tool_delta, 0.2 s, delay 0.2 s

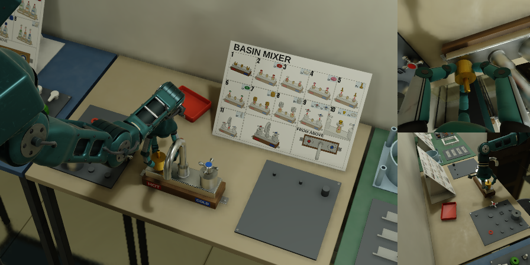R -110 1294 1114, -5 96 -27, 36 -23 -90, 37, tips 0 -25 151, 24 14 152, -25 14 152. Base. Camera 1383, 0 73 68, 100 0 0

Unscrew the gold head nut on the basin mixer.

R498501500487522413485t500507497i487493495m512494496
